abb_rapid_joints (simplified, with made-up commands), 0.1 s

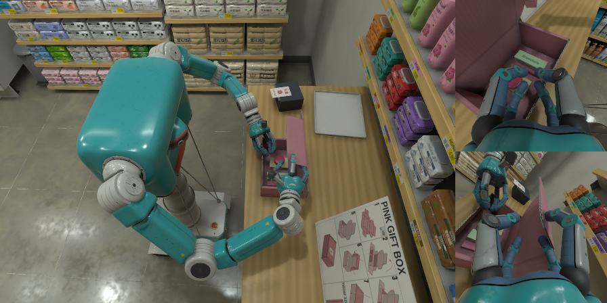R joints 38 28 -16 89 -77 67 -148, 514 -82 1075, 10 98 -19, 99 -9 3, 46, tips 0 -32 123, 36 0 124, 0 27 122, -32 0 123. L joints 31 37 -44 118 -135 48 -39, 444 37 959, 45 -73 -51, -42 -68 60, 20, tips 0 17 124, 17 0 123, 0 -17 123, -16 0 123. Torso joints 492. Base. Camera 381 -563 1891, -9 54 -84, 99 9 -5
T_ROB_R: MoveAbsJ [38.4,28.0,-15.7,88.9,-76.6,66.6,-147.7], v10, fine, tool0;
T_ROB_R: g_MoveTo 45.8;
T_ROB_R: Set_thumb [0.0,-32.3,123.1];
T_ROB_R: Set_index [35.6,0.0,123.6];
T_ROB_R: Set_middle [0.0,26.9,122.4];
T_ROB_R: Set_ring [-31.5,0.0,123.3];
T_ROB_L: MoveAbsJ [31.3,36.7,-43.5,118.3,-135.5,48.0,-38.9], v10, fine, tool0;
T_ROB_L: g_MoveTo 20.3;
T_ROB_L: Set_thumb [0.0,16.8,123.5];
T_ROB_L: Set_index [16.6,0.0,123.1];
T_ROB_L: Set_middle [0.0,-16.9,123.5];
T_ROB_L: Set_ring [-16.2,0.0,123.4];
Set_torso [492.0];
Set_base [0.0,0.0,0.0];

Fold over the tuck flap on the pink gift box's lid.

T_ROB_R: MoveAbsJ [37.8,26.3,-15.2,86.4,-77.2,67.7,-164.7], v100, fine, tool0;
T_ROB_R: g_MoveTo 52.5;
T_ROB_R: Set_thumb [0.0,-31.8,123.3];
T_ROB_R: Set_index [31.1,0.0,123.2];
T_ROB_R: Set_middle [0.0,34.8,123.4];
T_ROB_R: Set_ring [-31.6,0.0,123.2];
T_ROB_L: MoveAbsJ [30.5,36.4,-44.4,117.0,-136.4,47.5,-39.6], v150, fine, tool0;
T_ROB_L: g_MoveTo 20.7;
T_ROB_L: Set_thumb [0.0,17.0,123.7];
T_ROB_L: Set_index [16.3,0.0,123.3];
T_ROB_L: Set_middle [0.0,-17.2,123.7];
T_ROB_L: Set_ring [-50.8,0.0,128.0];
